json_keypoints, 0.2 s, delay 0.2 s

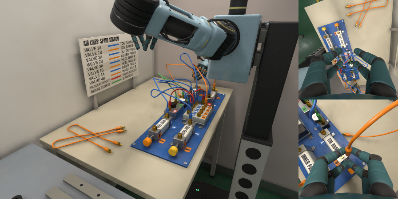R 288 -370 123, 37 47 -80, 78 -62 -1, 7, tips 19 -11 129, 19 12 130, -19 4 130, -19 -5 130. L 346 200 396, 0 0 -100, 96 -28 0, 26, tips 18 21 131, 19 -21 131, -19 -21 131, -19 21 131. Base. Camera -52 839 495, 47 -79 -40, -86 -51 -2
{"right": {"points": [243.9, -427.0, 219.1, 277.4, -361.8, 123.2, 298.9, -378.8, 123.0], "thumb": [18.9, -11.4, 129.2], "index": [18.6, 12.2, 130.2], "middle": [-18.6, 4.1, 130.0], "ring": [-18.6, -4.8, 130.0]}, "left": {"points": [346.8, 199.5, 516.5, 368.3, 193.4, 396.4, 324.5, 206.0, 396.5], "thumb": [18.3, 20.8, 130.7], "index": [18.6, -21.0, 131.0], "middle": [-18.6, -20.6, 131.1], "ring": [-18.6, 20.9, 131.3]}, "base": [0.0, 0.0, 0.000]}

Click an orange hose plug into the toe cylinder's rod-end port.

{"right": {"points": [220.5, -423.6, 208.9, 259.5, -351.4, 120.7, 275.9, -362.9, 120.8], "thumb": [19.1, 17.7, 111.2], "index": [18.6, -31.4, 93.5], "middle": [-18.6, -35.2, 91.4], "ring": [-18.6, 35.7, 92.2]}, "left": {"points": [346.8, 199.5, 516.4, 368.3, 193.5, 396.3, 324.5, 206.1, 396.5], "index": [18.6, -21.8, 131.0], "middle": [-18.6, -20.4, 131.1], "ring": [-18.6, 21.1, 131.3]}, "base": [0.1, 0.0, 0.000]}
